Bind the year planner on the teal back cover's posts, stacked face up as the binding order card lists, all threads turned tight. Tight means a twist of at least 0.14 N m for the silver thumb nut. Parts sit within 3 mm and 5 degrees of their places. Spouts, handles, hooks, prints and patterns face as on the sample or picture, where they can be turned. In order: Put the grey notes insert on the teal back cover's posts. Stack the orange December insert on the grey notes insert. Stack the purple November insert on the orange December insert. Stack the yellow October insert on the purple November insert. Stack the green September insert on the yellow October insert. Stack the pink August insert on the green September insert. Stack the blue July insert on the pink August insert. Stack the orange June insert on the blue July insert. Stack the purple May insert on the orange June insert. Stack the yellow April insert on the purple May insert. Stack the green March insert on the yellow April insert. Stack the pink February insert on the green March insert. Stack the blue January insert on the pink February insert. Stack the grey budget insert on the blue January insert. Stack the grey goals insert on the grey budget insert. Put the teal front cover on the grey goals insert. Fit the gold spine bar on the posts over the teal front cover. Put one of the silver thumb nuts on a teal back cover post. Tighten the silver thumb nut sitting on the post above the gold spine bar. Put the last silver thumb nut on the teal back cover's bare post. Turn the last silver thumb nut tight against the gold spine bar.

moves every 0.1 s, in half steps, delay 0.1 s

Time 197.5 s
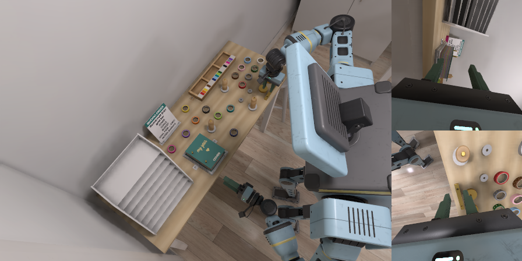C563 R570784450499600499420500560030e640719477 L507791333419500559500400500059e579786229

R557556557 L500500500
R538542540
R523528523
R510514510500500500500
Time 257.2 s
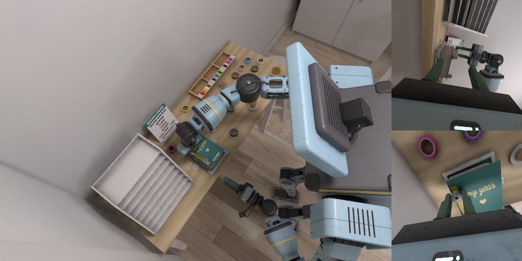C563 R470789367500600500579500562025e534722408 L507791333419500559500400499059e580786229

R499504502500610500500
R499504502500610500500
R499504502502604501510
R499504502500566500500
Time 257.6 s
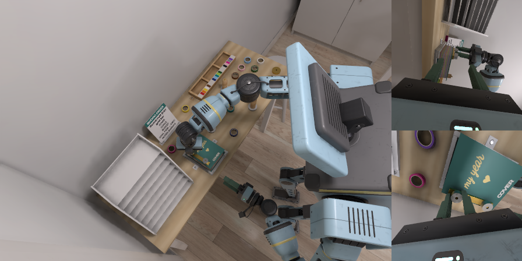C563 R470789367500600500599500486025e534721408 L507791333419500559500400499059e580786229

R500502500500524500500
hold
hold
R500500500
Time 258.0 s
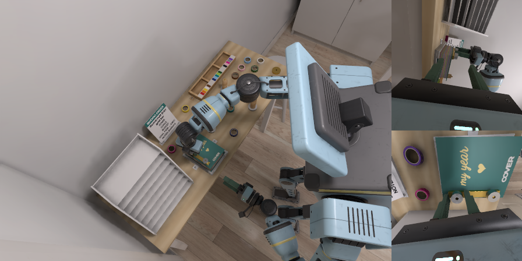C563 R470789367500600500591500458035e534721407 L507791333419500559500400499059e580786229

hold
hold
R500500500500454500500
R500500500500408500500
R500500500500390500500
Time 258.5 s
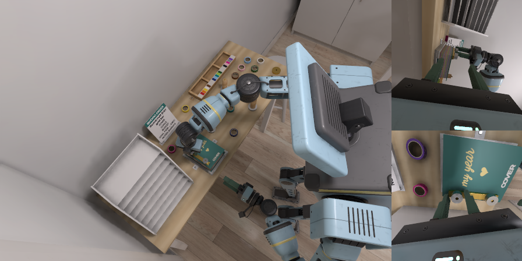C563 R470789367500600500598500479035e534721408 L507791333419500559500400499059e580786229

R500500500500388500500
R500500500500388500500
R500500500501388498500
R500500500501388498500
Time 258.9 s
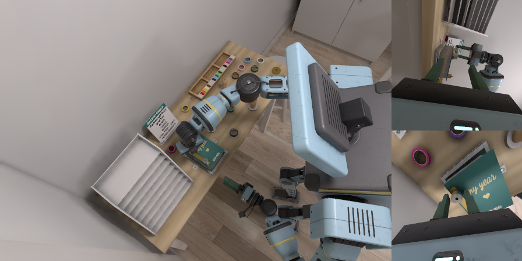C563 R470789367500600500581500558035e534722408 L507791333419500559500400499059e580786229

R500500500500386500500
R500500500500386500500
R500500500500388500500
R500500500501388498500
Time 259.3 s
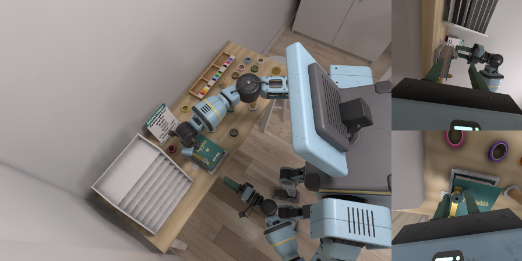C563 R470789367500600500511500599035e534723408 L507791333419500559500400499059e580786229

R500500500501388498500
R500500500500388500500
R500500500500388500500
R500500500501388498500
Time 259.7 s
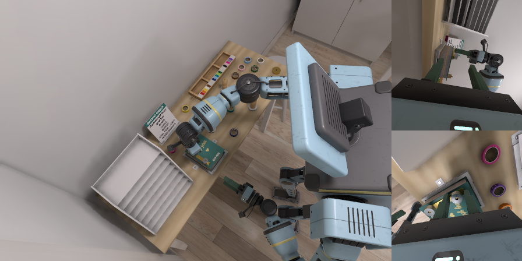C563 R470789367500600500434500575035e534723408 L507791333419500559500400499059e580786229

R500500500501388498500
R500500500498386499500
R500500500498386499500
R502500501500388500500
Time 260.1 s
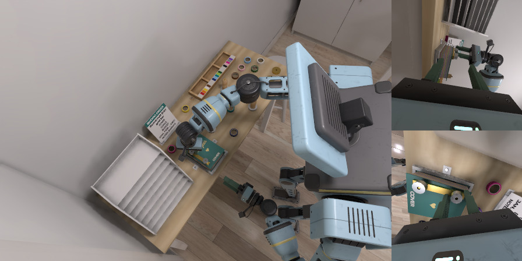C563 R470789367500600500400500501035e534723408 L507791333419500559500400499059e580786229

R500500500501388498500
R500500500501388498500
R500500500500388500500
R500500500500388500500
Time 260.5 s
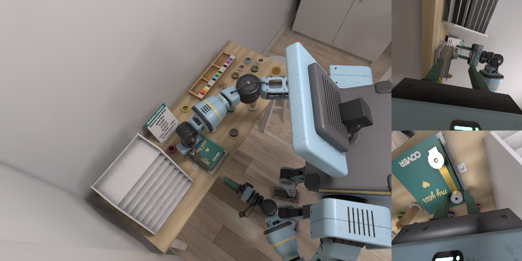C563 R470789367500600500432500427035e534724408 L507791333419500559500400499059e580786229

R499500502500388500500
R500500500501388498500
R500500500501394498500
R498500499500434500500
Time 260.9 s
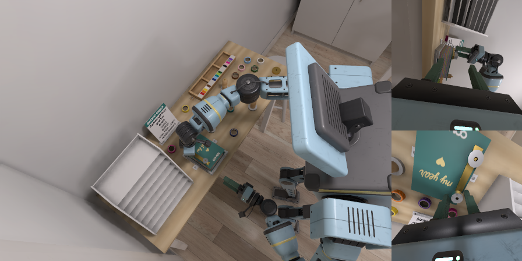C563 R470789367500600500508500400035e534724408 L507791333419500559500400499059e580786229

R500500500500476500500
hold
R500500500500500500480
hold
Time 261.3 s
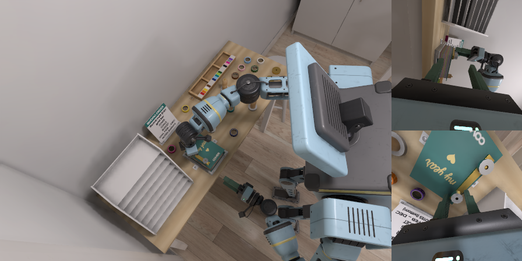C563 R470789367500600500528500404035e534724408 L507791333419500559500400499059e580786229

hold
hold
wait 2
R500500500500546500500
R500500500500592500500
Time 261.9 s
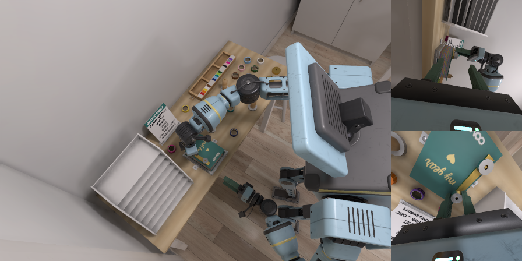C563 R470789367500600500528500404025e534724408 L507791333419500559500400499059e580786229

R500500500500612500500
R500500500499612502500e499492502
R500500500499612502500
R500500500500612500500
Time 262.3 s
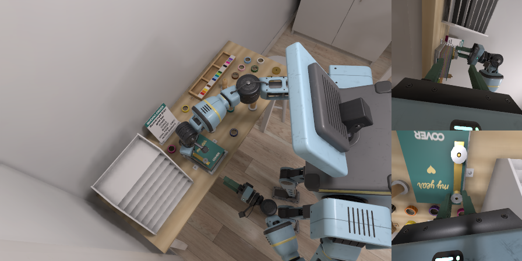C563 R470789367500600500464500407025e534723408 L507791333419500559500400499059e580786229

R500500500500614500500
R500500500500614503500
R500500500500612503500
R500500500499612502500
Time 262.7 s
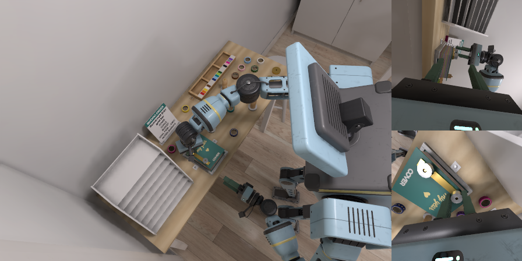C563 R470789367500600500403500474025e534723408 L507791333419500559500400499059e580786229

R500500500499612502500
R500500500499612502500
R500500500502612501500
R500500500502614501500
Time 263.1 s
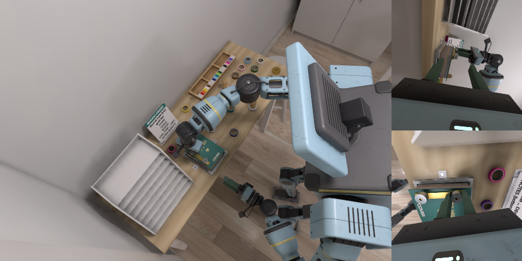C563 R470789367500600500416500554025e534723408 L507791333419500559500400499059e580786229

R500500500500614503500
R500500500500612503500
R500500500500612500500
R500500500500612500500e498492496
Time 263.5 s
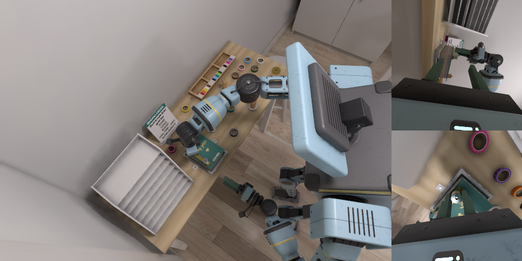C563 R470789367500600500483500599025e534723408 L507791333419500559500400499059e580786229

R500500500502612501500
R500500500502612501500
R500500500500614500500
R500500500500614500500
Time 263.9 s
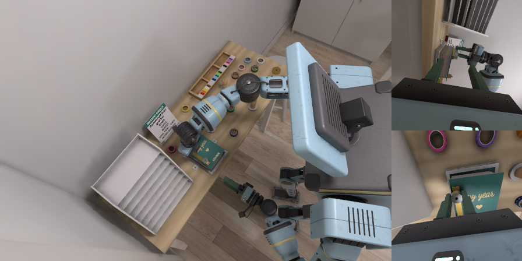C563 R470789367500600500562500579025e534722408 L507791333419500559500400499059e580786229

R500500500502612501500
R500500500502612501500
R500500500499612502500
R500500500499606502510
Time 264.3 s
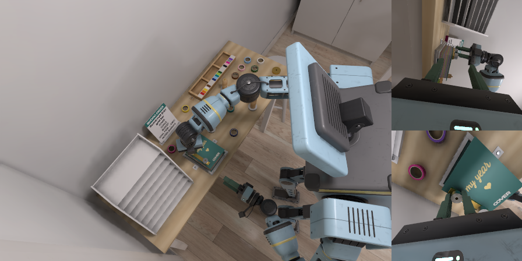C563 R470789367500600500600500507025e534722408 L507791333419500559500400499059e580786229

R500500500500566500500
R500500500500524500500
hold
hold
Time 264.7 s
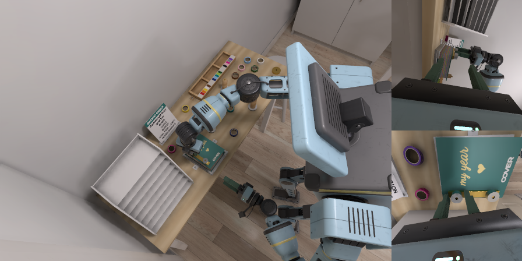C563 R470789367500600500591500457035e534722408 L507791333419500559500400499059e580786229

hold
R500500500500454500500
R500500500500408500500
R500500500500388500500
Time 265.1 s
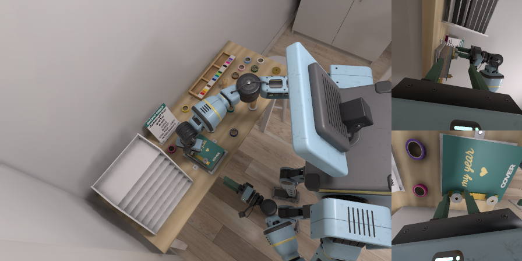C563 R470789367500600500598500479035e534722408 L507791333419500559500400499059e580786229

R500500500500388500500
R500500500500388500500
R500500500500388500500
R500500500501388498500
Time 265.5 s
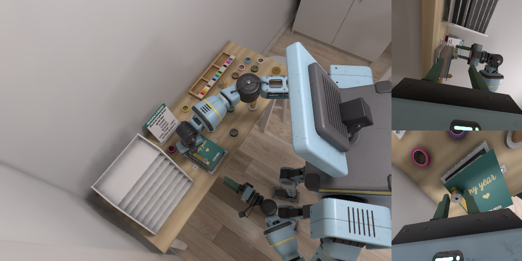C563 R470789367500600500581500558035e534722408 L507791333419500559500400499059e580786229

R500500500501388498500
R500500500500386500500
R500500500500386500500
R500500500500388500500
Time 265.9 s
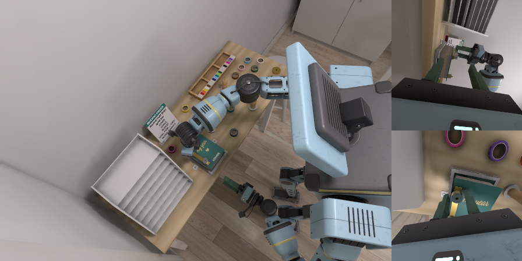C563 R470789367500600500511500599035e534723408 L507791333419500559500400499059e580786229

R500500500500388500500
R500500500500388500500
R500500500501388498500
R500500500501388498500
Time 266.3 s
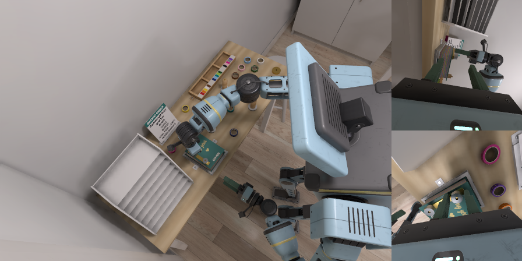C563 R470789367500600500434500575035e534723408 L507791333419500559500400499059e580786229

R500500500500388500500
R500500500500388500500
R500502500501386498500
R500502500501386498500
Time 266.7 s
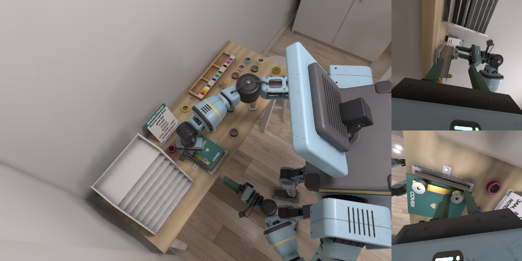C563 R470789367500600500400500501035e534723408 L507791333419500559500400499059e580786229

R500500500498388499500
R500498500498388499500
R500500500500388500500
R500500500500388500500
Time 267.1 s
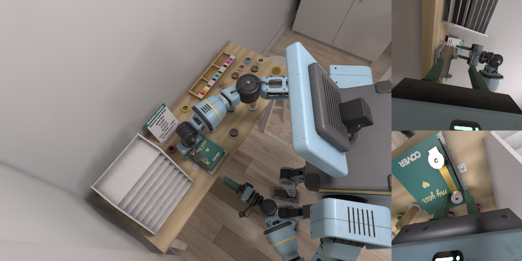C563 R470789367500600500425500434035e534724408 L507791333419500559500400499059e580786229

R500500500501388498500
R499500502501388498500
R498500499500394500500
R498500499500434500500
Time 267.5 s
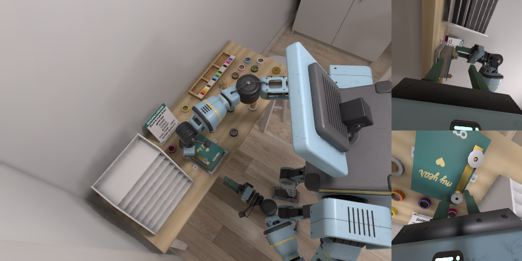C563 R470789367500600500508500400035e534724408 L507791333419500559500400499059e580786229

R500500500500476500500
hold
R500500500500500500480
hold
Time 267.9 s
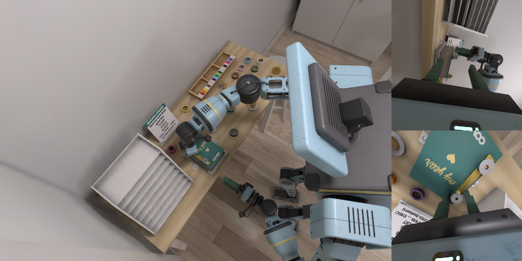C563 R470789367500600500528500404034e534724408 L507791333419500559500400499059e580786229

hold
hold
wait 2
R500500500500546500500
R500500500500592500500
